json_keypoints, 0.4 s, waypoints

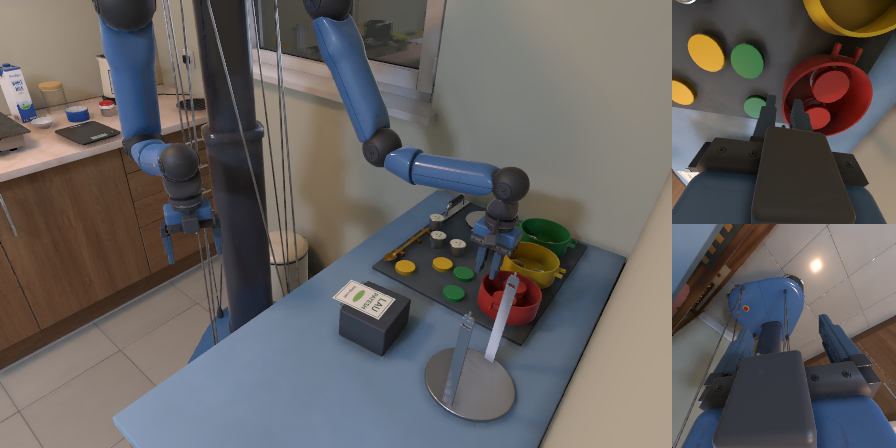R 270 -170 119, 0 0 -100, 0 -100 0, 94. L 517 461 85, 0 0 -100, 88 47 0, 24. Base. Camera 1140 -186 716, -78 32 -53, 37 93 3
{"right": {"points": [270.1, -169.8, 238.9, 270.2, -112.8, 118.9, 270.2, -226.8, 118.9]}, "left": {"points": [517.8, 460.8, 205.0, 536.9, 470.8, 84.9, 498.0, 450.4, 85.1]}, "base": [0.0, 0.0, 0.000]}

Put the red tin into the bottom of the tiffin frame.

{"right": {"points": [269.7, -170.0, 239.0, 269.8, -113.0, 119.1, 269.9, -227.0, 119.0]}, "left": {"points": [517.9, 460.7, 163.7, 536.7, 470.7, 43.6, 497.8, 450.2, 43.8]}, "base": [0.0, -0.1, 0.000]}
